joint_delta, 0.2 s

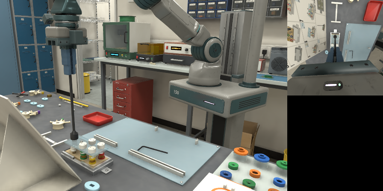R joints 11 51 35 56 -27 80 83, 712 52 271, 0 0 -100, -91 -42 0, 7. Torso joints 544. Camera 922 724 385, -56 -79 -27, -82 57 2

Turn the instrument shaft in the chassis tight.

R480492453500537491753493
